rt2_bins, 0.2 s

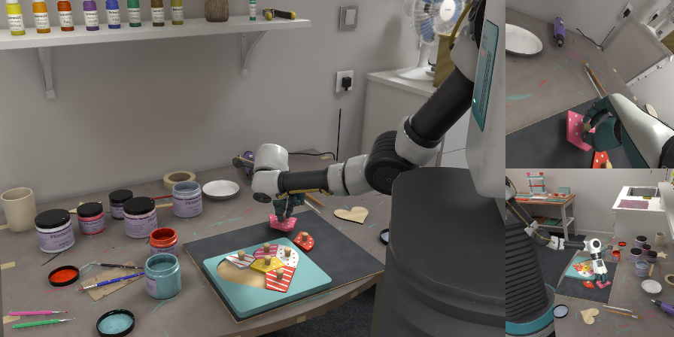R 416 -534 54, 0 0 -100, -22 -98 0, 11, tips 15 34 125, 24 61 125, 6 60 126, -10 41 64, -21 39 57. Base. Camera 179 563 675, 26 -88 -40, -96 -28 -1

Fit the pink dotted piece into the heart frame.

0 128 129 144 128 128 130 255 128 128 128 128 128 128 128 128 128 128 128 128 128 128 128 128 128 128
